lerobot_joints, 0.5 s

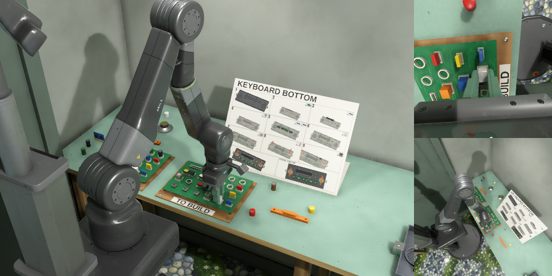R joints 14 45 117 0 18 76, 368 -146 36, 0 0 -100, -100 1 0, 15. Torso joints 496. Base. Camera -631 -663 1039, 72 40 -57, 47 -88 -2
{"j1.pos": 14.3, "j2.pos": 44.7, "j3.pos": 116.8, "j4.pos": -0.1, "j5.pos": 18.4, "j6.pos": 76.4, "grip.pos": 13, "t1.pos": 495.6, "forward.pos": 0.0, "left.pos": 0.0, "turn_left.pos": 0.0}

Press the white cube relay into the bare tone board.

{"j1.pos": 14.3, "j2.pos": 44.5, "j3.pos": 117.0, "j4.pos": -0.1, "j5.pos": 18.3, "j6.pos": 76.4, "grip.pos": 22, "t1.pos": 495.5, "forward.pos": 0.1, "left.pos": 0.0, "turn_left.pos": 0.0}
